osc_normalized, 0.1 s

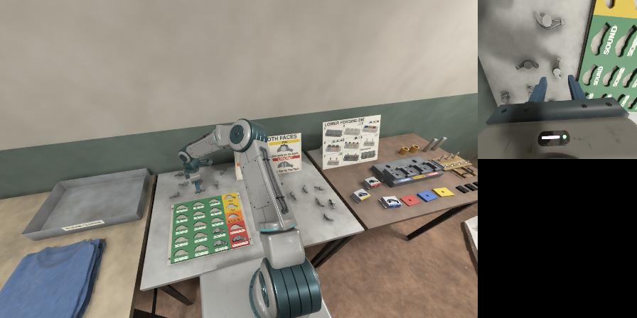R 608 215 72, -1 0 -100, -99 -15 1, 42. Base. Camera 4 130 788, 71 -18 -68, -24 -97 0

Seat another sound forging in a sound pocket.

[0.001, -0.002, -0.038, -0.002, -0.005, 0.004, 0.23, 0.000, 0.000, 0.000]
